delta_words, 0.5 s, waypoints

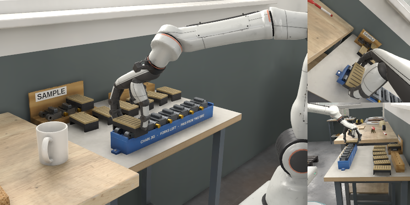R -65 442 1155, 0 100 -1, -75 1 67, 96, tips 21 8 177, 34 125 178, 9 125 178, -15 60 80, -31 59 72. Base. Camera 538, 1 32 95, 100 -2 0

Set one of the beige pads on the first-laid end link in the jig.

R right 0 open 9t500494500i500506500m500506500r500500501l500499501 B500500500
